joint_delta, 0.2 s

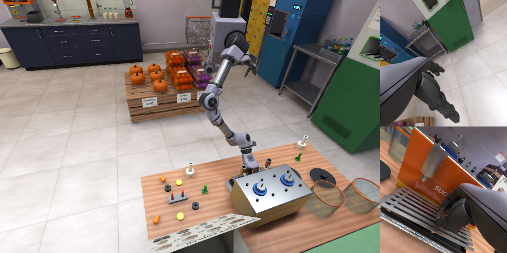R joints -37 33 76 -35 -41 120, 174 -617 84, 7 -18 -98, 33 -92 19, 17, tips 14 30 124, 22 62 126, 5 63 125, -12 43 56, -28 40 51. L joints -21 7 133 -14 -81 33, 340 340 292, 0 0 -100, -87 -50 0, 96, tips 15 12 123, 26 -105 124, 5 -106 125, -16 -106 122, -40 -102 103. Torso joints 607. Base. Camera -224 -1327 1038, 1 77 -64, 100 1 3

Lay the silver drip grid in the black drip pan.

R505491485459496534485t508541479i498476490m500481491r500500500l500500500 B500500500
